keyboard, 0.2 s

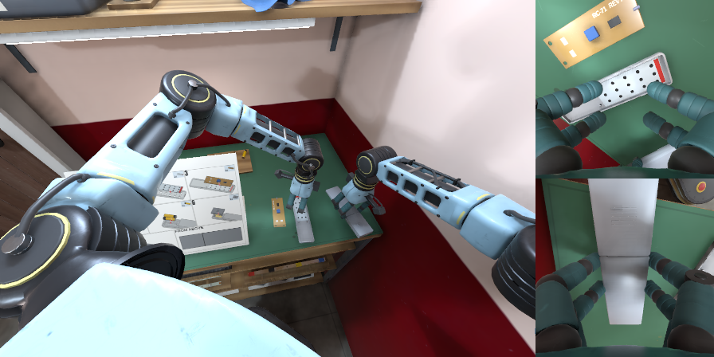R 264 565 335, 0 100 0, -93 0 -36, 42, tips 18 -29 131, 19 29 131, -19 29 131, -19 -29 131. L 108 576 370, 1 100 0, 39 -1 92, 39, tips 19 28 112, 19 -28 113, -19 -28 112, -19 27 112. Base. Head 31 50. Camera 627, 0 77 63, 100 0 0

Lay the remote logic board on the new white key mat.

R> x15 L> a22 s4 e20 x16 thumb 0 -7 -1 index 0 6 0 middle 0 5 -1 ring 0 -6 0
